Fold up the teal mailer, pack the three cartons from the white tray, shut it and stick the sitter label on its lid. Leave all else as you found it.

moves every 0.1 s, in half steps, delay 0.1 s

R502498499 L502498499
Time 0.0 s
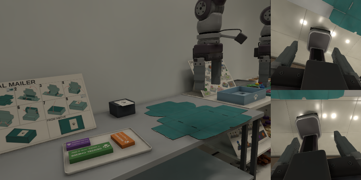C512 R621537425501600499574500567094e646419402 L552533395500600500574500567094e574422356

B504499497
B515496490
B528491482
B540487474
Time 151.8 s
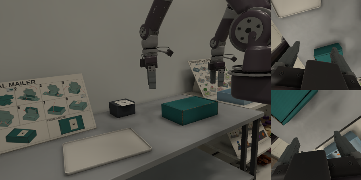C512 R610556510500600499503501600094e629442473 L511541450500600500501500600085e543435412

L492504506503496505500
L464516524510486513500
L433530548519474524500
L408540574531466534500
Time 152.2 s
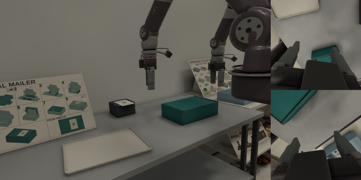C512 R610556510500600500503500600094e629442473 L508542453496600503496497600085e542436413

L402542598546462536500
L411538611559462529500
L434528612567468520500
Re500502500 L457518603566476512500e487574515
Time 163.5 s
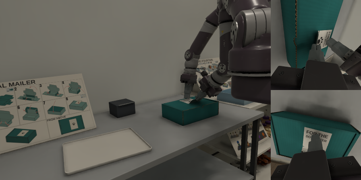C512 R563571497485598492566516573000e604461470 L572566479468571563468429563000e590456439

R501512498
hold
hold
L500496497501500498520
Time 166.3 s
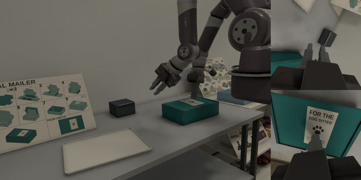C512 R570568483484598492566516574000e607452464 L513546451446571545445430545020e549436417

R512524479
R505528494
R501524498
R503514500
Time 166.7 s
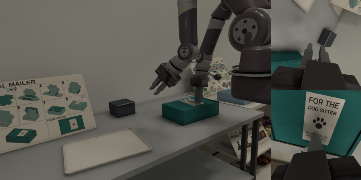C512 R572573479485598492566516574000e606453463 L513546451446571545445429545020e549436418

R501506498
R501492498
R501472498
R501452498
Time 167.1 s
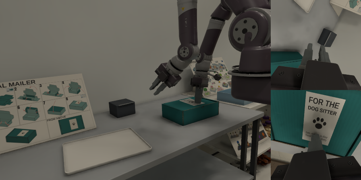C512 R572571479485598492566516574000e606454463 L513546451446571545445430545020e549437418

R504448498
R504468498
R501490498
R500498500
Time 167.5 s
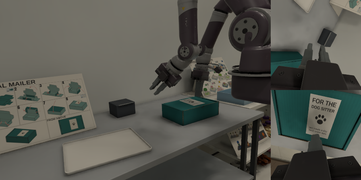C512 R573563479484598492566516574000e609447460 L513546451446571545445429545020e549436418

hold
hold
hold
R489516509
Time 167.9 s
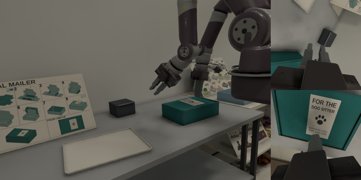C512 R573563479485598492566516574000e609447460 L513546451446571545445429545020e549436418

R478534520
R483536517
R495530509
R502528501
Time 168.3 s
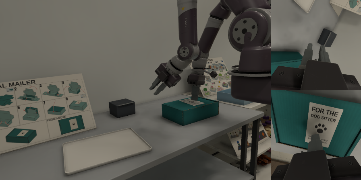C512 R569570483485598491566516574000e606453463 L513546451446571545445430545020e549436418

R503520497
R501488498
R499466504
R485468530
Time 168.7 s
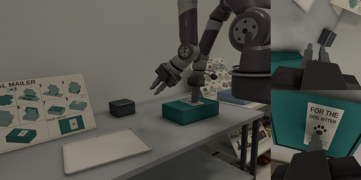C512 R569571483485598492566516574000e605455464 L513546451446571545445429545020e549436418

R476490547
R479510540
R492522519
R499526504
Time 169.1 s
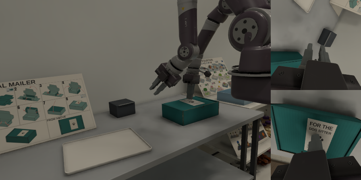C512 R565571491485598491566517574000e605458467 L513546451446571545445429545020e549436418

R501518498
R501488498
R499468502
R485470527
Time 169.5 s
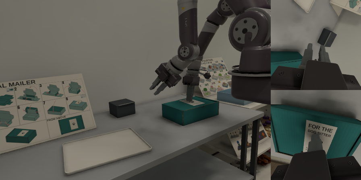C512 R565570491485598492566516574000e604459468 L513546451446571545445429545020e549436418

R476490547
R481510539
R491522516
R499526504
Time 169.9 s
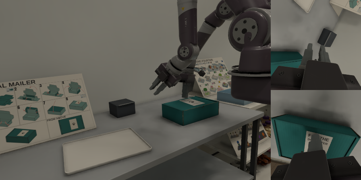C512 R561571499485598491566517573000e604463470 L513546451446571545445429545020e549436418

R501522498
R501514498
hold
hold
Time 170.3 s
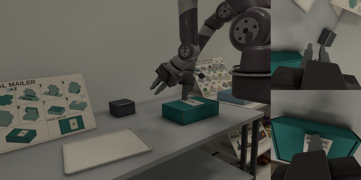C512 R560572499484598492566516574000e603465471 L513546450446571545445429545020e549437418

hold
hold
R501496498 L502498501500500500540
R504476498
R521440500501500498500 L501498498
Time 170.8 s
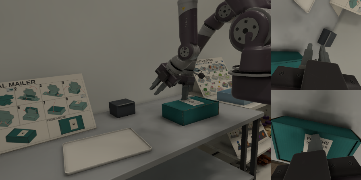C512 R561571499485598491566516573000e604463471 L513546451446571545445430545047e549437418

R546414502503500497500
R581428506504500495500
R612456513505500491500
R623472515505500488500
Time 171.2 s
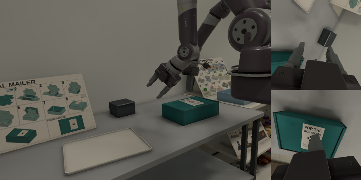C512 R573557500487599494566513574000e614448468 L513546451446571545445429545060e549436417

R626476515505500488500
R627474514505500488500
R626472512505500488500
R626472512505500488500
